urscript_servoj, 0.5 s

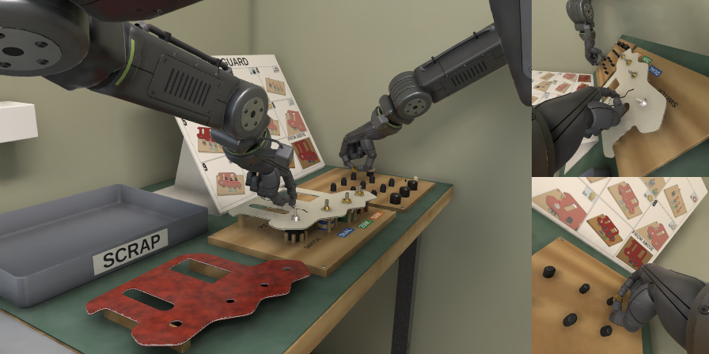R joints 82 47 -117 80 46 -26 62, 621 -283 16, 7 0 -100, 99 11 7, 4, tips 15 26 91, 15 47 91, 6 38 52, -9 36 47, -18 35 43. L joints 72 43 -102 107 55 -32 9, 474 60 33, 14 1 -99, -38 92 -5, 0, tips 27 -66 80, 24 -97 100, 5 -33 54, -8 -32 50, -19 -32 46. Torso joints 792. Base. Camera -69 461 273, 78 -57 -26, -59 -81 1
servoj([1.4295, 0.8232, -2.0366, 1.3901, 0.8023, -0.4550, 1.0837]) # right
rq_move(244) # right
set_thumb([0.015, 0.026, 0.091]) # right
set_index([0.015, 0.047, 0.091]) # right
set_middle([0.006, 0.038, 0.052]) # right
set_ring([-0.009, 0.036, 0.047]) # right
set_little([-0.018, 0.035, 0.043]) # right
servoj([1.2566, 0.7472, -1.7854, 1.8711, 0.9614, -0.5620, 0.1519]) # left
rq_move(255) # left
set_thumb([0.027, -0.066, 0.080]) # left
set_index([0.024, -0.097, 0.100]) # left
set_middle([0.005, -0.033, 0.054]) # left
set_ring([-0.008, -0.032, 0.050]) # left
set_little([-0.019, -0.032, 0.046]) # left
set_torso([0.792])
set_base([0.000, 0.000, 0.0000])

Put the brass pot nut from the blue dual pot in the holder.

servoj([1.4438, 0.7350, -2.0508, 1.1582, 1.6157, -0.4870, 0.4226]) # right
rq_move(255) # right
set_thumb([0.015, 0.033, 0.088]) # right
set_index([0.016, 0.043, 0.090]) # right
servoj([1.2594, 0.7242, -1.7996, 1.8518, 0.9637, -0.5960, 0.1491]) # left
rq_move(254) # left
set_index([0.026, -0.076, 0.106]) # left
set_ring([-0.008, -0.032, 0.049]) # left
set_little([-0.018, -0.032, 0.046]) # left
set_base([0.000, 0.000, 0.0003])
